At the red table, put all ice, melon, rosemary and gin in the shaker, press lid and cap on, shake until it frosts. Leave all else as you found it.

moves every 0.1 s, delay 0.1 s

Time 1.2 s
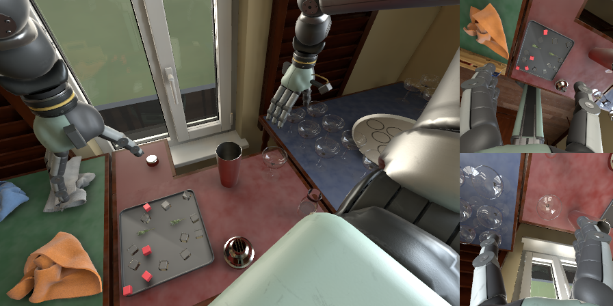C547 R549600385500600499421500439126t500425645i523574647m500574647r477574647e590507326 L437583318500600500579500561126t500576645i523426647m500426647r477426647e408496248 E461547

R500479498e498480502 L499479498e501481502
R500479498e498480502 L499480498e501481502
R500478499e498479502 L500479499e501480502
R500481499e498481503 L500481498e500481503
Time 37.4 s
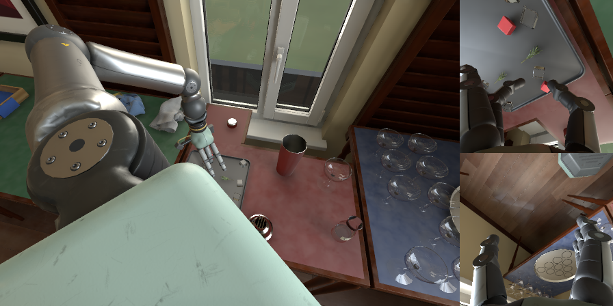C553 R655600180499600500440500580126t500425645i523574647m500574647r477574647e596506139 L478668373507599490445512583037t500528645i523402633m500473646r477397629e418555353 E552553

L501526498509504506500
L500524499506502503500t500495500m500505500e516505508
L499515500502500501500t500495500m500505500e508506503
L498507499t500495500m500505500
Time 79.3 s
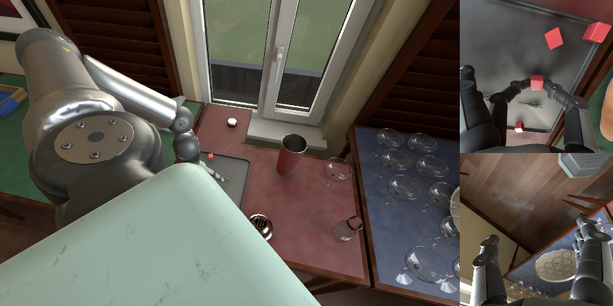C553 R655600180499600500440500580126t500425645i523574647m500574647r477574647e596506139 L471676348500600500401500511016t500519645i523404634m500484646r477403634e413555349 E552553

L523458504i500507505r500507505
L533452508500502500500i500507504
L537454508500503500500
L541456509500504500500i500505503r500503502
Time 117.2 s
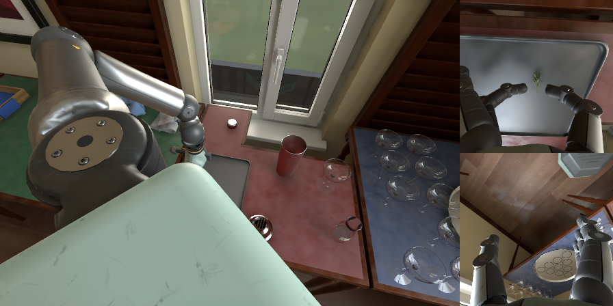C553 R655601180499600500440500580126t500425645i523574647m500574647r477574647e597507139 L473680363500600500527500596027t500523629i523398629m500478630r477397629e419556353 E552553

L501500499
L500500499
hold
hold
L498500500
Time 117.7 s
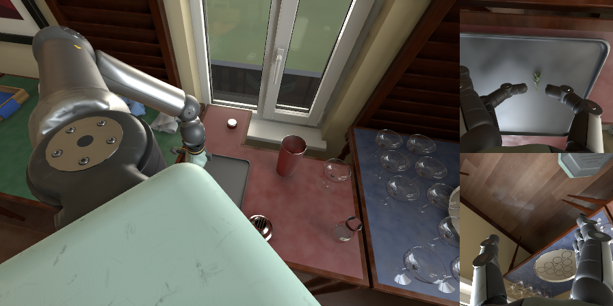C553 R655601180499600500440500580126t500425645i523574647m500574647r477574647e597507139 L473680363500600500527500596027t500523629i523398629m500478630r477397629e419556353 E552553

L497502500
L496503501
L497504501500499500500
L497504501
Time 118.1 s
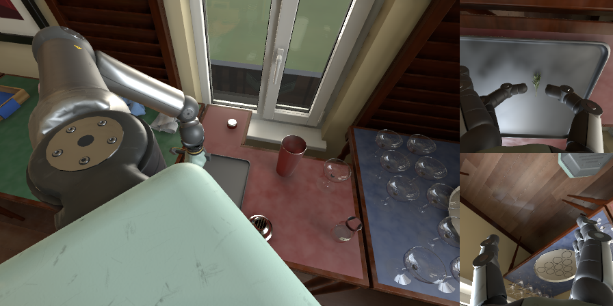C553 R655601180499600500440500580126t500425645i523574647m500574647r477574647e597507139 L472681363500600500526500596027t500523629i523398629m500478630r477397629e419556353 E552553

L497504500
L498504500
L499505500
L499505499
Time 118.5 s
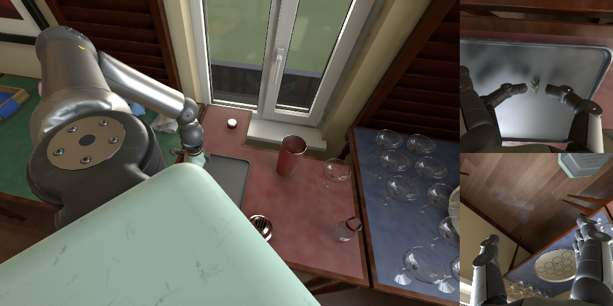C553 R655601180499600500440500580126t500425645i523574647m500574647r477574647e597507139 L471683364500600500526500597027t500523629i523398629m500478630r477397629e420556354 E552553

L499505499
L499504500
L499504499
L499499499m500500501
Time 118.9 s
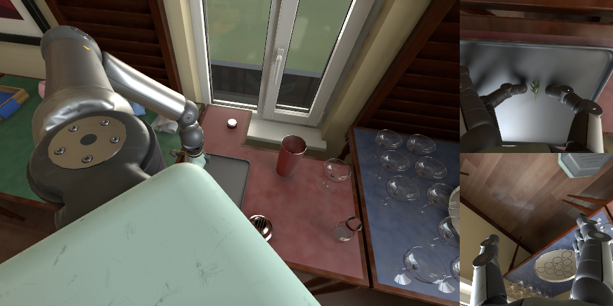C553 R655601180499600500440500580126t500425645i523574647m500574647r477574647e597507139 L471685364500600500526500597027t500523628i523398629m500479630r477397629e422556355 E552553

hold
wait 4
Lt500498500m500502500
L499500499t500495500m500505500
hold
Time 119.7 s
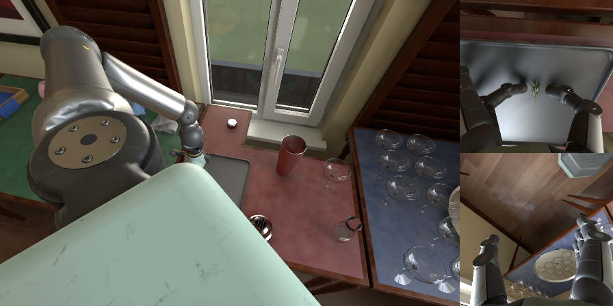C553 R655601180499600500440500580126t500425645i523574647m500574647r477574647e597507139 L471685364500600500526500597026t500522629i523398629m500479631r477397629e421556355 E552553

Lm500505500
Lt500497500m500505500
Lm500505500
Lt500497500m500505500
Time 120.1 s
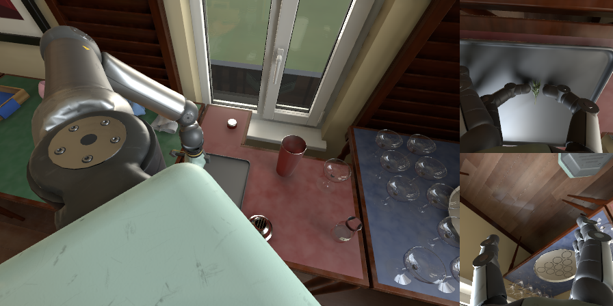C553 R655601180499600500440500580126t500425645i523574647m500574647r477574647e597507139 L471685364500600500526500597015t500518629i523398629m500485630r477397629e421556355 E552553

Lt500497500m500505500
Lt500496500m500505500
Lt500496500m500505500
Lt500501500m500501500
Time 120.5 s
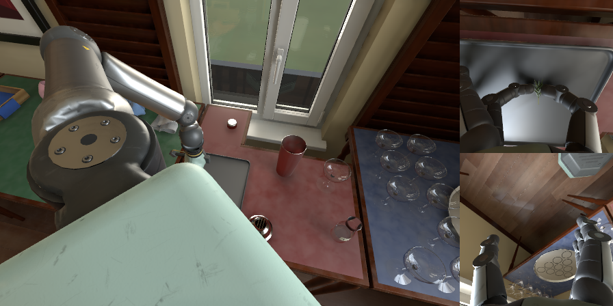C553 R655601180499600500440500580126t500425645i523574647m500574647r477574647e597507139 L471685364500600500526500597009t500516629i523398629m500490631r477397629e421556355 E552553

Lt500499499i500503503m500504498r500502502
Lt500498498i500506505m500505497r500506505
L500496500t500496498m500506497
L501490500i500506505r500507505
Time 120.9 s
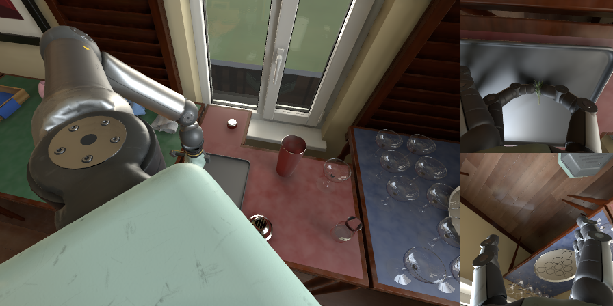C553 R655601180499600500440500580126t500425645i523574647m500574647r477574647e597507139 L471685364500600500526500597007t500516629i523399631m500491630r477399631e421556355 E552553

L505480500i500506505r500506505
L512471500i500507505r500507505
L526463501r500507504
L538458502i500503502r500504503
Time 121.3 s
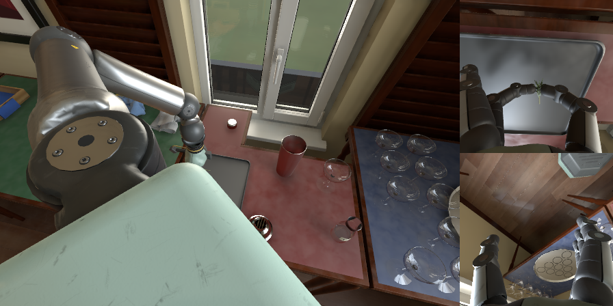C553 R655601180499600500440500580126t500425645i523574647m500574647r477574647e597507139 L475675363500600500526500597006t500515629i523408638m500492630r477408638e419555353 E552553

L546458502i500504502r500505503
L550460502i500505503r500506503
L550463502m500504498r500502501
L552464503i500504502r500502501
